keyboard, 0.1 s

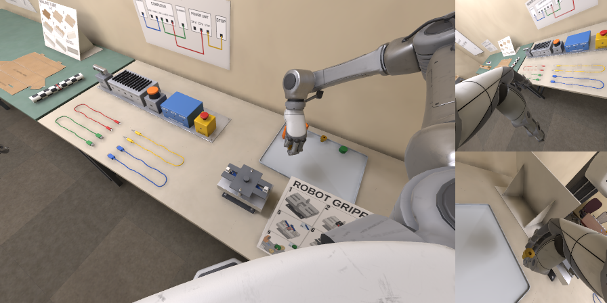R 241 580 441, 0 100 1, -1 1 -100, 17, tips 16 34 133, 25 69 135, 6 67 135, -11 47 60. L -506 358 205, 0 100 0, 30 0 -95, 104, tips 9 10 133, 25 -112 135, 6 -113 135, -11 -113 131. Base. Camera 730, 0 81 59, 100 0 0

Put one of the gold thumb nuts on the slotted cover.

R> a16 r3 s11 q9 x15 index 0 -1 0
